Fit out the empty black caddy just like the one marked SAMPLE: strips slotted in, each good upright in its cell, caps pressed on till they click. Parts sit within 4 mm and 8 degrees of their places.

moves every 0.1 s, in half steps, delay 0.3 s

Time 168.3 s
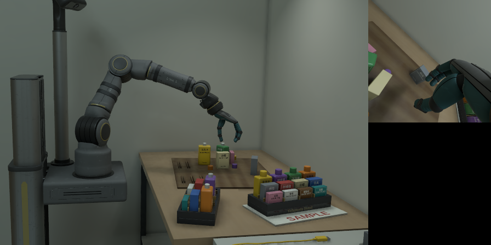C508 R546578674501600494600499499040t512513605i517566605m503566605e443516677

R527530619
R526540609498496500500e529570546
R520550580
R513560547500498498500
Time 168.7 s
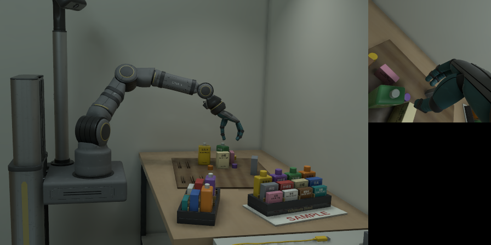C508 R551581693502600492600498501040t512513605i517566605m503566605e446523685

R505552518
R500532502
R500512498
hold
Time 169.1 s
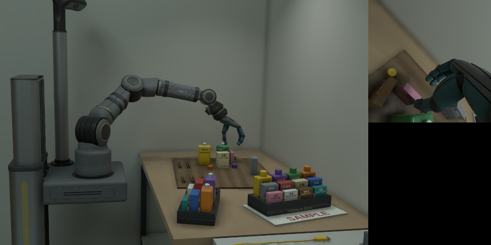C508 R554591707502600491600498503040t512513605i517566605m503566605e450535692

hold
hold
hold
R499498496
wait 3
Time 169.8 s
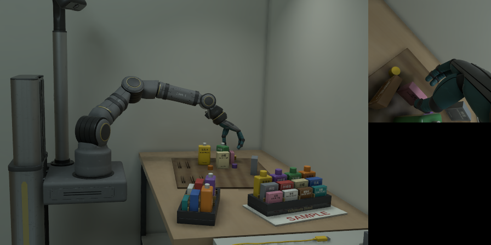C508 R554593707502600491600498503040t512513605i517566605m503566605e450535693

R502508498500498502500t500503500i500497500m500497500
R502518498t500506500i500495500m500495500
R502524498i500495500m500495500
R502524498t500501500i500499500m500499500
R500524498t500505499i500497499m500498499
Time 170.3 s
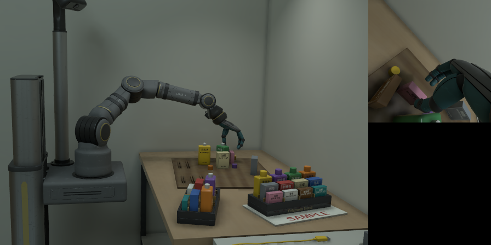C508 R554594707502600492600498503038t513514605i517564605m503564605e451535692

R500522498t500502500i500498500m500498500
R500516498t500503500
Rt501506499i500496500m500497500
Rt500499500i501500500m501500500
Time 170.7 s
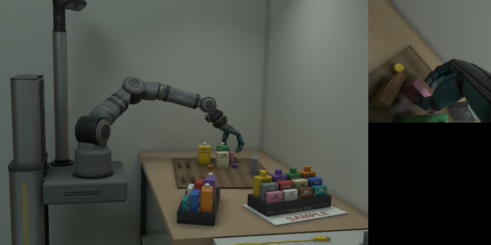C508 R554598707502600491600499504029t513519604i517560605m503560605e451536693

Rt500498500i500501500
Rm500501500
Rt500502500i500498500m500497500
Rt500504500i500496500m500495500
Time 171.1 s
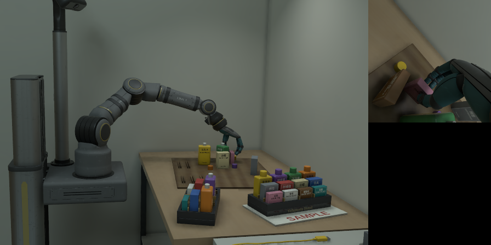C508 R554600707502600491600499504024t513522604i518558605m504558605e451537693

Rt500504500i500496500m500495500
Rt500504500i500496500m500495500
Rt500503500i500495500m500495500
Rt500503500m500495500
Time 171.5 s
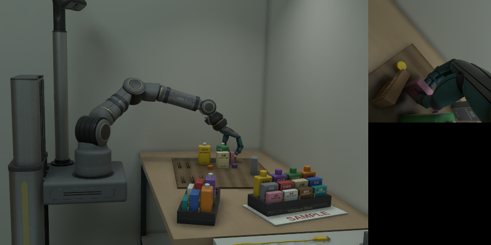C508 R554600707502600491600499504021t513522604i518556605m504556605e451537693

Rt500504500i500495500m500495500
Rt499500500i500498500m500499500
Rt500504499i500498499m500499499
Rt501509497i500496498m500498498
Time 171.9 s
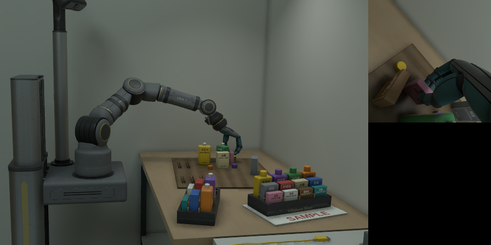C508 R554600707502600491600499504014t513525604i518552605m504551606e451537693

R500498498
R502484498i500495499m500496499
R502464498
R502442498t500507498
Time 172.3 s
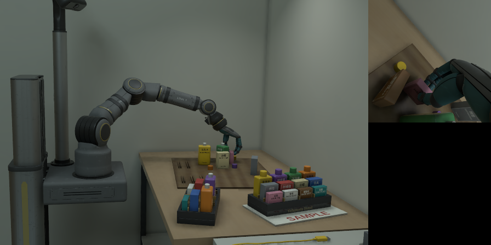C508 R554600707502600491600499504012t513526604i518551605m504550605e451537693

R499424496
R500408486
R499400468500502500500
R499408436500504500500
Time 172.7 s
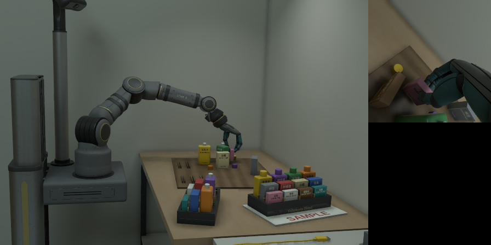C508 R554593706502600491600499504012t513526604i518551605m503550606e451534692

R498424405500506500500e489456467
R495446381500506500500e487454464
R490462372500506500500e484456462
R485474369500506500500
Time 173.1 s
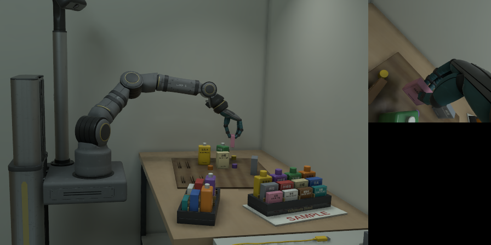C508 R554579702502600491600498503012t513526604i518551605m503550606e450529688

R481482367500506502500
R477488366498506502500
R473492367498506500500
R467496369498506500500
